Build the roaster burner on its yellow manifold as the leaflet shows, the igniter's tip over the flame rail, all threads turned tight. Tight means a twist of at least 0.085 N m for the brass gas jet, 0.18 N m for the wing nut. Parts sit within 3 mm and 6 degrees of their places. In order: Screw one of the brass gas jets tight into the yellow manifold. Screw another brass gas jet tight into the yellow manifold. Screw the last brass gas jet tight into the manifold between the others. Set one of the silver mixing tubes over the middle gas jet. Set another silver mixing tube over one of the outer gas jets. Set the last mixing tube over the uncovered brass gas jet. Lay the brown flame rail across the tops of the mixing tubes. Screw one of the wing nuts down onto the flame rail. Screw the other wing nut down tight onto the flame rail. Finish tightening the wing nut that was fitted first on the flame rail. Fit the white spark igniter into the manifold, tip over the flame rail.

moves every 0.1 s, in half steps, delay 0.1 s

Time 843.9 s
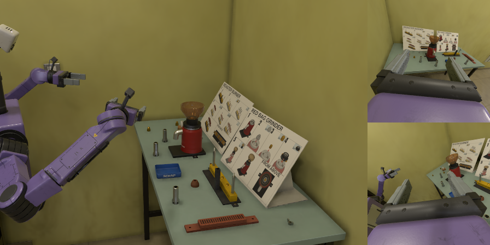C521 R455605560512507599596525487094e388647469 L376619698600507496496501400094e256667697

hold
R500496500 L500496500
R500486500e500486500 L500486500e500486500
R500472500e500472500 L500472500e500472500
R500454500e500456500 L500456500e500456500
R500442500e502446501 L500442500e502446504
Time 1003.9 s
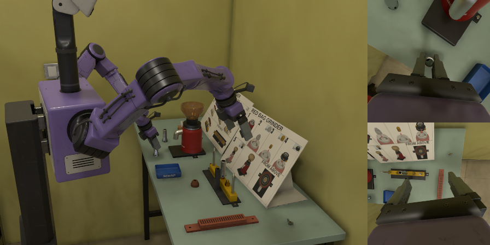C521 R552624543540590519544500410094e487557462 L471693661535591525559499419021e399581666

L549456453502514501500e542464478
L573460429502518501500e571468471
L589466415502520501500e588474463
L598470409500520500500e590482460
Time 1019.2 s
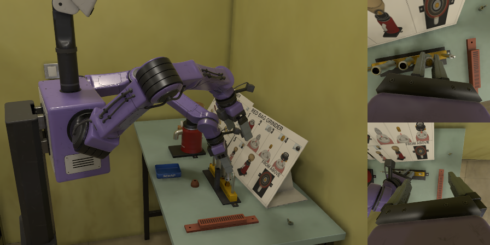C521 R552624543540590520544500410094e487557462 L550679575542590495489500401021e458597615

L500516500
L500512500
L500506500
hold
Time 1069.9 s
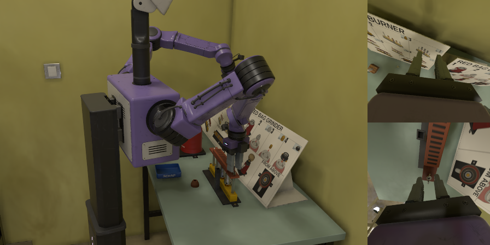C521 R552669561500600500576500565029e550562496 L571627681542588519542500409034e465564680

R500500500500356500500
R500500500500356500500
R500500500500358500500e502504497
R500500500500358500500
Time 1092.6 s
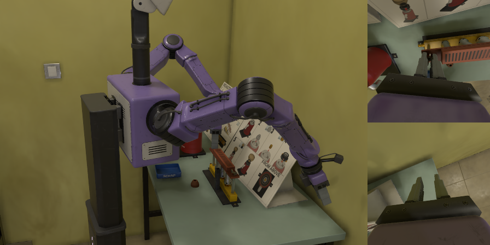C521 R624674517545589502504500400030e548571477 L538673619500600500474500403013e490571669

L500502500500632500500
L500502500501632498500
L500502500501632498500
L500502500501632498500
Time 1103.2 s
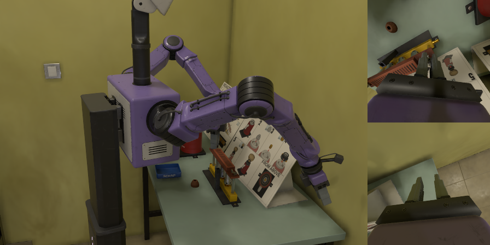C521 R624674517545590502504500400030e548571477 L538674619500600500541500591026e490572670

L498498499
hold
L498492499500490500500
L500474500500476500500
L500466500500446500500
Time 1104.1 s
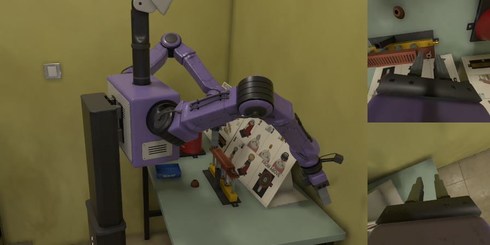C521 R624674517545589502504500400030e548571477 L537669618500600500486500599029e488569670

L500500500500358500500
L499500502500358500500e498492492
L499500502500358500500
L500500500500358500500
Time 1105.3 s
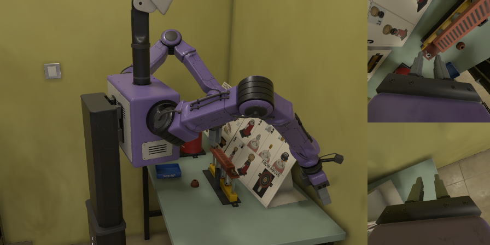C521 R624674517545589502504500400030e548571477 L538669618500600500443500418029e488565666

L500498500500356500500
L499500502500356500500e500482483
L497500501500358500500
L500500500500358500500
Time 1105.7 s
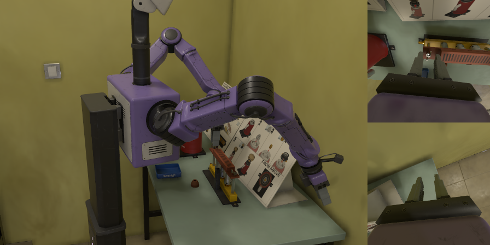C521 R624674517545590502504500400030e548571477 L537669619500600500533500406029e488562663

L500500500500358500500
L500498500500358500500e499480473
L500500500500358500500
L500500500500358500500
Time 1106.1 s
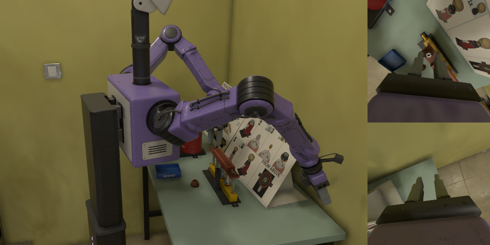C521 R624674517545589502504500400030e548571477 L537669619500600500592500461029e488559658

L500500500500358500500
L500508500500374500500e505482467
L500526500500404500500e515494467
L500534500500440500500e520502475
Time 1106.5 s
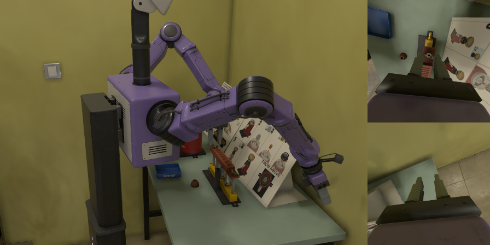C521 R624674517545589502504500400030e548571477 L537670618500600500592500539029e489556653

L500526500500470500500e513506487
Le505502496
hold
L497500501
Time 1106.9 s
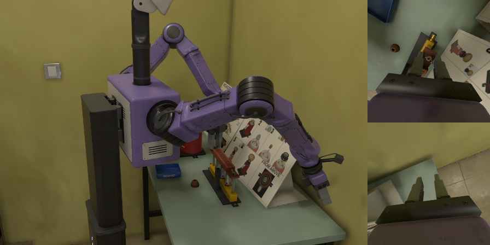C521 R624674517545590502504500400030e548571477 L538674618500600500583500556029e491557651

hold
hold
hold
L500502500
hold
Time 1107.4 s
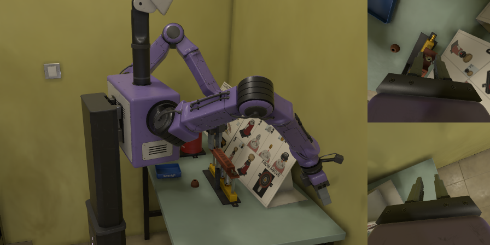C521 R624674517545590502504500400030e548571477 L537674619500600500583500556029e491557651

hold
hold
L500500500500500500471
hold
hold
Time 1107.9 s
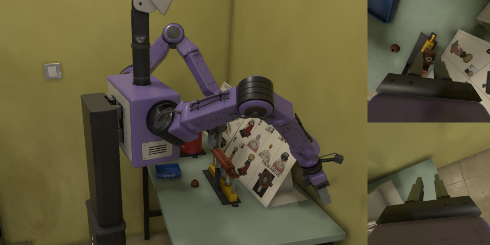C521 R624674517545590502504500400030e548571477 L538674618500600500583500556013e491557651

hold
L497500501500508500500
L497500501500546500500
L497500501500590500500
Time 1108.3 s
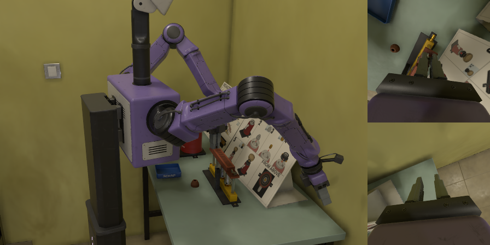C521 R624674517545590502504500400030e548571477 L538674618500600500586500550012e491557652

L497500501500624500500e500518532
L499500502500636500500
L499500502500638500500
L499500502500638500500
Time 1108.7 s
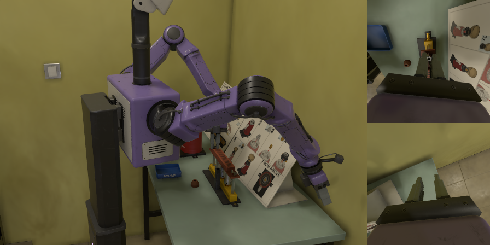C521 R624674517545590502504500400030e548571477 L538674618500600500599500488012e491560656

L499500502500638500500e498518525
L499500502500640500500
L499500502500640500500
L499500502500640500500
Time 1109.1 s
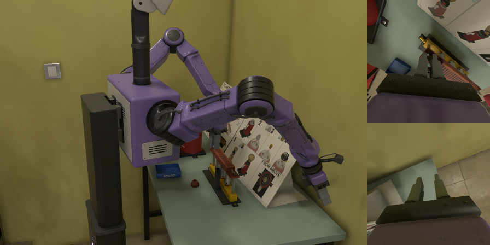C521 R624674517545590502504500400030e548571477 L537674618500600500551500414012e491564662

L500500500500638500500e500514514
L500500500500638500500
L500500500500640500500
L500500500500640500500
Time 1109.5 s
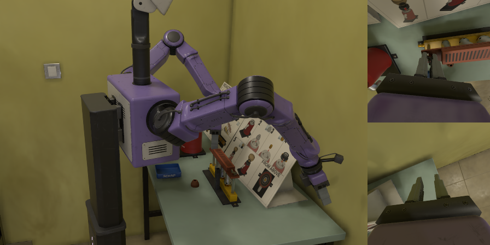C521 R624674517545589502504500400030e548571477 L537674619500600500472500404012e490566664

L500500500500640500500e499510509
L500500500500638500500
L500500500500640500500
L498500499500640500500
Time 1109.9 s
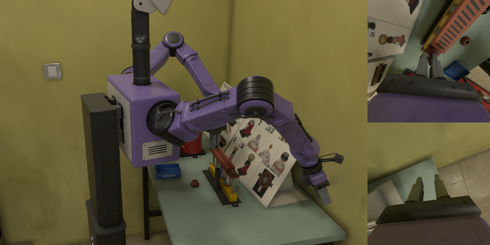C521 R624674517545589502504500400030e548571477 L537674619500600500411500455012e490568666

L498500499500640500500
L498500499500638500500e499504504
L498498499500638500500
L498498499500638500500
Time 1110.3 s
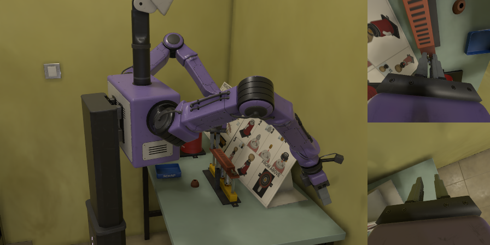C521 R624674517545590502504500400030e548571477 L538674619500600500406500534012e490569667

L498498499500640500500
L498498499500640500500
L498498499500640500500e501502503
L498498499500640500500
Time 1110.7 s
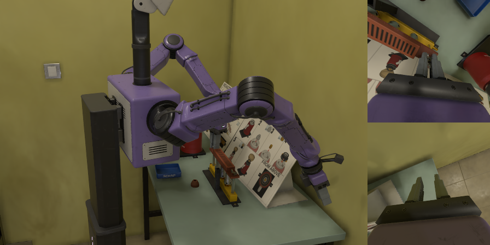C521 R624674517544590502504500400030e548571477 L538674619500600500461500592012e490571669

L498498499500638500500
L497498501500632500500
L497498501500594500500
hold
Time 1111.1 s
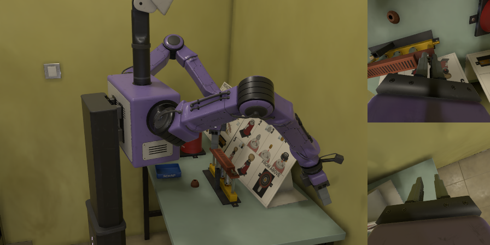C521 R624674517545590502504500400030e548571477 L538674619500600500529500596012e490571669

hold
hold
hold
L497498501500500500517
hold
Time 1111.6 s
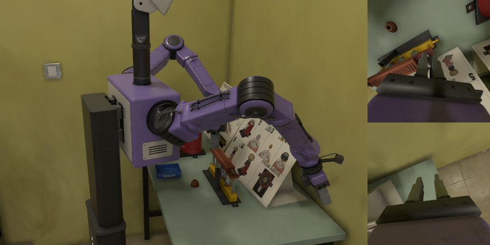C521 R624674517545590502504500400030e548571477 L538674619500600500541500591012e490572669

hold
hold
L500490500500490500500
L502474501500476500500
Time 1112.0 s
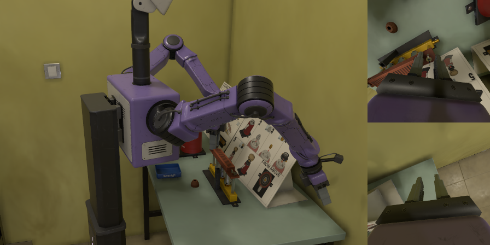C521 R624674517545589502504500400030e548571477 L537674619500600500541500591029e490572669

L500468500500446500500
L500476500500408500500e489480495
L498490499500378500500
L500498500500362500500
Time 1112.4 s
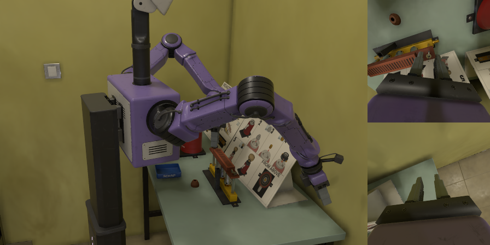C521 R624674517545589502504500400030e548571477 L537669619500600500507500600029e488569669

L500500500500358500500
L500500500500358500500e500490493
L500500500500358500500
L500500500500358500500
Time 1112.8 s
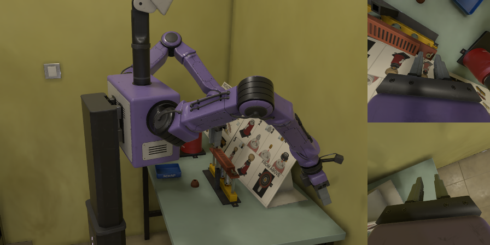C521 R624674517545590502504500400030e548571477 L537669619500600500431500572029e488567668

L500500500500358500500e500490490
L500500500500358500500
L500500500500358500500
L500498500498358499500e498486489
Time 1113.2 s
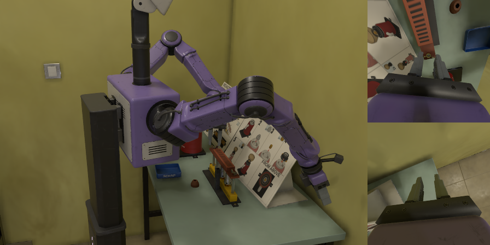C521 R624674517545589502504500400030e548571477 L537670619500600500400500498029e488566666

L499498502498358499500
L499498502500358500500
L497500501500358500500
L500500500500358500500e502482479
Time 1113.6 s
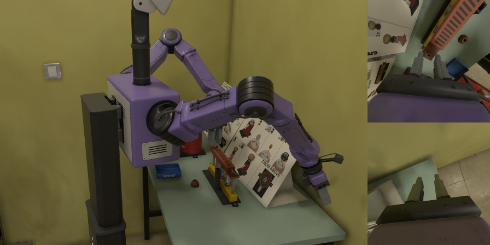C521 R624674517545589502504500400030e548571477 L537669619500600500435500424029e488564664

L500500500500358500500
L500500500500358500500
L500500500500358500500
L500500500500358500500e501480474
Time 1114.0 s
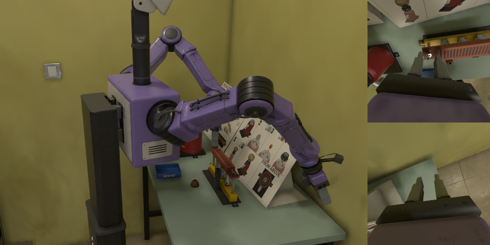C521 R624674517545590502504500400030e548571477 L537669619500600500502500400029e488561662

L500500500500358500500
L500498500500358500500
L500500500500358500500e500476464
L500500500500358500500
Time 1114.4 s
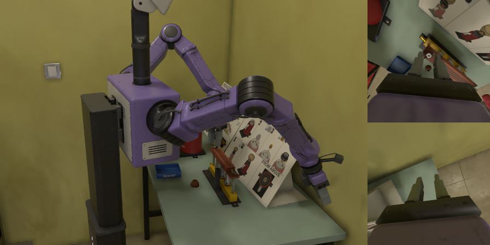C521 R624674517545589502504500400030e548571477 L537669619500600500582500443029e488557656

L500500500500358500500
L500498500500358500500e499476456
L500508500500374500500
L500526500500402500500
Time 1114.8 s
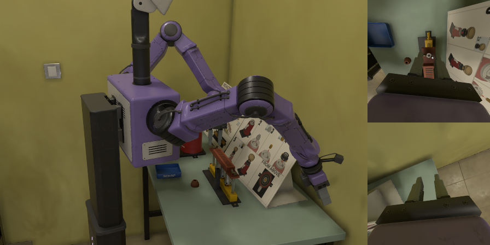C521 R624674517545589502504500400030e548571477 L537669619500600500597500522029e488553648

L500534500500440500500
L500526500500470500500
L499512502
hold
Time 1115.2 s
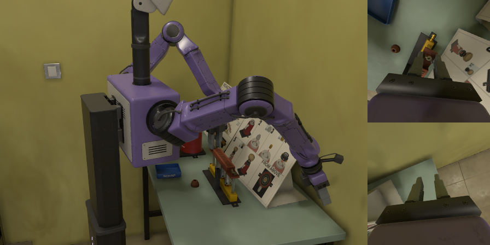C521 R624674517545590502504500400030e548571477 L538674618500600500583500556029e491554645

L497500501
hold
L500500500498500499471
hold
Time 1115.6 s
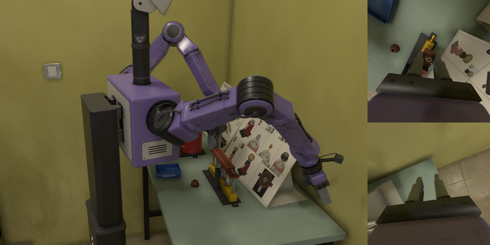C521 R624674517545589502504500400030e548571477 L537674619500600500583500556029e491554645

hold
hold
L497500501500526500500
L497500501502568501500
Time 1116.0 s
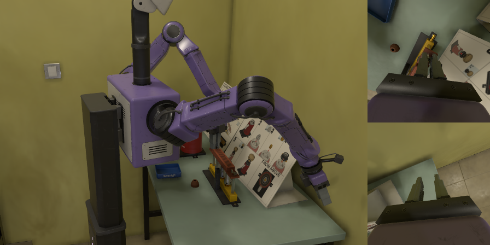C521 R624674517545590502504500400030e548571477 L538674619501600500583500556012e491554645

L497500501502610501500e501516534
L497500501502632501500
L497500501500638500500
L499500502500638500500e499522538
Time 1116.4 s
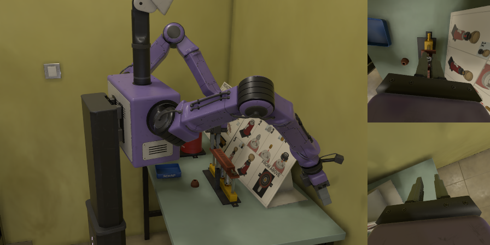C521 R624674517545590502504500400030e548571477 L538674619500600500599500488012e491557652

L499500502500638500500
L499500502500640500500
L500500500500640500500
L500500500500638500500e499518526
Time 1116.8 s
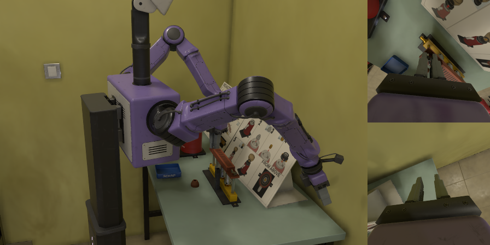C521 R624674517545590502504500400030e548571477 L538674619500600500559500419012e491561658

L500500500500638500500
L500500500500638500500
L500500500500640500500
L500500500500640500500e499514516
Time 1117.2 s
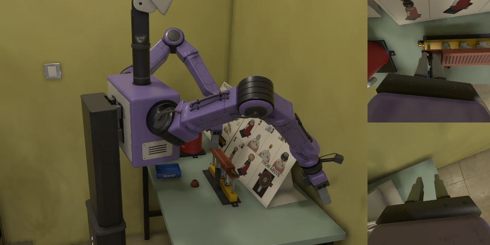C521 R624674517545589502504500400030e548571477 L538674619500600500482500402012e491564662

L500500500500640500500
L500500500500638500500
L498500499500638500500
L498500499500640500500e499510512
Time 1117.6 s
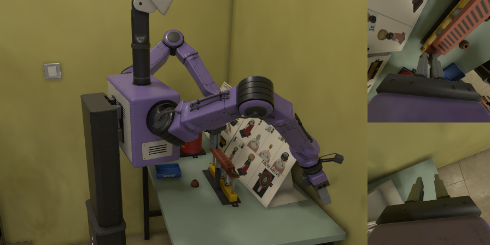C521 R624674517545590502504500400030e548571477 L538674619500600500416500446012e490567665

L498500499500640500500
L498500499500640500500
L498500499500638500500
L498500499501640498500e498506506
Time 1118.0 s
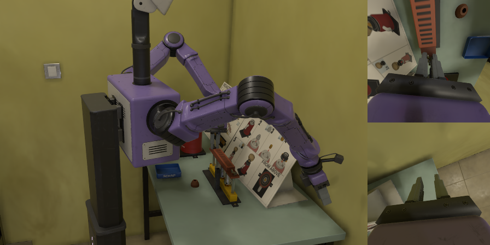C521 R624674517545590502504500400030e548571477 L538674619500600500401500515012e490568666

L498500499501640498500
L498498499501640498500
L498498499500638500500
L498498499500638500500e499504504
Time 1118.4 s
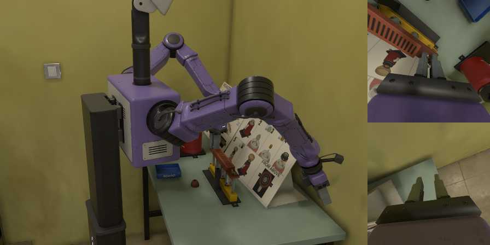C521 R624674517545590502504500400030e548571477 L538674619500600500443500582012e490569667

L498498499500640500500
L498498499500640500500
L497498501500616500500
L497498501500572500500
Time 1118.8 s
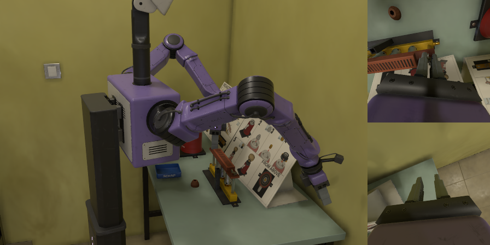C521 R624674517545590502504500400030e548571477 L538674619500600500529500596012e490571669

hold
hold
hold
hold
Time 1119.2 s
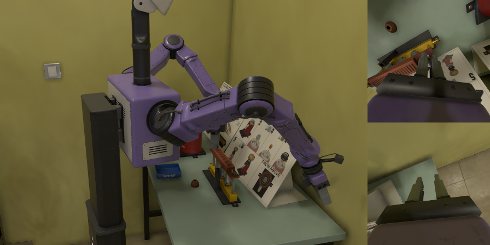C521 R624674517545590502504500400030e548571477 L538674619500600500542500591012e490571669

L497498501500498500517
hold
hold
L500500500
L500492500500492500500
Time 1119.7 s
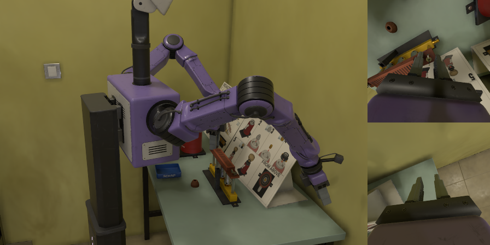C521 R624674517545589502504500400030e548571477 L537674619500600500541500591029e490571669

L503474499500476500500
L500466500500446500500
L500474500500408500500e490480493
L497490501500378500500e497484491
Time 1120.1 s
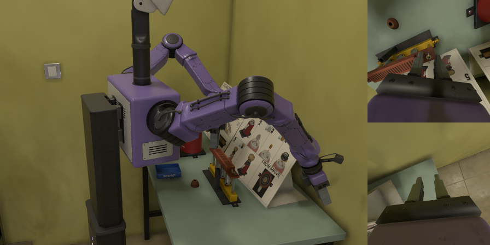C521 R624674517545590502504500400030e548571477 L537670619500600500524500597029e488569669

L500498500500362500500e501488488
L502500501500358500500
L502500501500358500500
L500500500500358500500e501490491
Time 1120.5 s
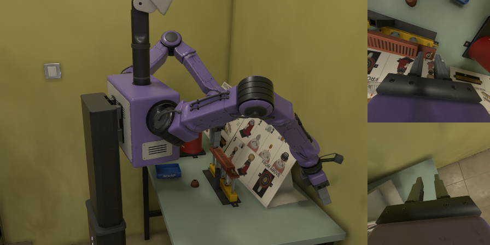C521 R624674517545590502504500400030e548571477 L538670619500600500448500585029e488567667

L498500499498358499500
L498500499498358499500e500486486
L500500500498358499500
L500498500499358502500
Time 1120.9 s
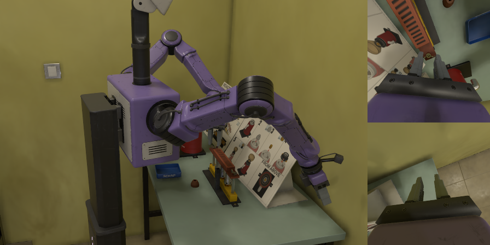C521 R624674517545589502504500400030e548571477 L537670619500600500402500518029e488565665

L500500500499358502500e501486484
L499500502500358500500
L499500502500358500500
L500500500500358500500
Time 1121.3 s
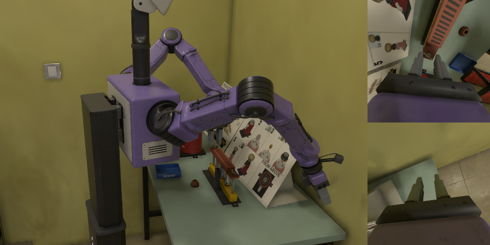C521 R624674517545589502504500400030e548571477 L538670619500600500420500439029e488563663

L500500500500358500500e501482477
L500498500500358500500
L500498500500358500500
L498500499500358500500e501478470
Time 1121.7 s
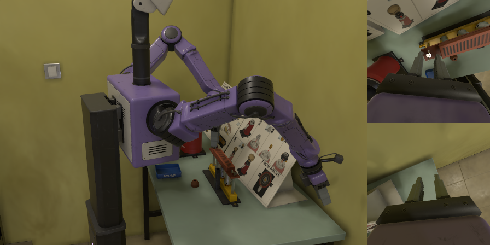C521 R624674517545590502504500400030e548571477 L537670619500600500492500400029e488560659

L500500500500358500500
L500500500500358500500
L500500500500358500500e500476461
L500500500500358500500
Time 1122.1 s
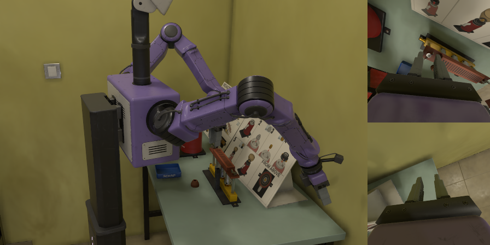C521 R624674517545589502504500400030e548571477 L537670618500600500568500427029e488556654

L500500500500358500500
L500498500500358500500e499476451
L500498500500358500500
L499508502500374500500
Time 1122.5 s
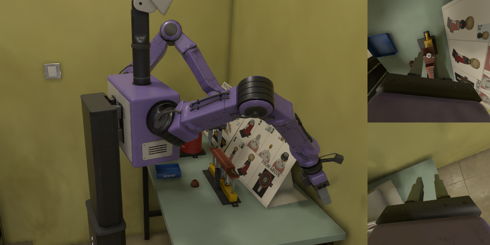C521 R624674517545589502504500400030e548571477 L537670619500600500600500502029e488552645

L500528500500404500500
L500534500500440500500
L500526500500470500500
hold
